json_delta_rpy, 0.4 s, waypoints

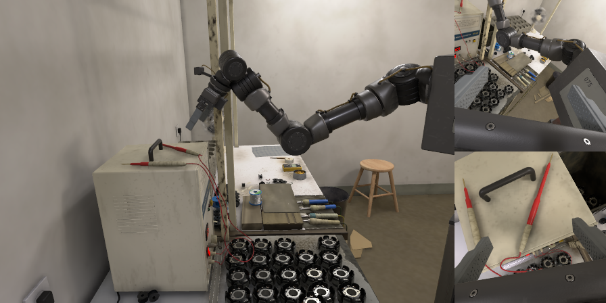R 566 -692 535, 32 -49 -81, -84 -55 0, 110. L 424 39 720, -36 -87 -32, -93 30 23, 110. Camera 1141 86 734, -64 -71 -30, -73 68 -5

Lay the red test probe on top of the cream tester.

{"done": true}
